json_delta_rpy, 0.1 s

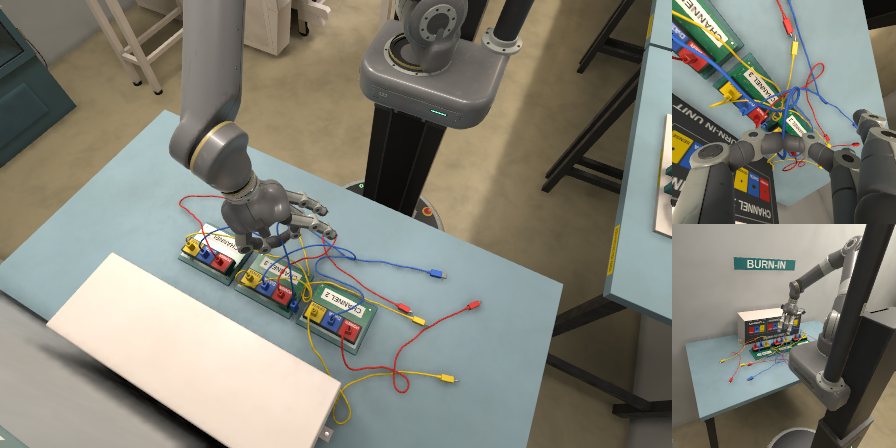R 532 -90 190, -6 24 -97, -73 65 21, 0, tips 0 -11 157, 30 98 175, 0 5 159, -30 94 176. Base. Camera 778 136 839, -44 -20 -87, -43 90 1

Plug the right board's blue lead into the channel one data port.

{"arm": {"position": {"x": 4.2, "y": 4.4, "z": 15.8}}}
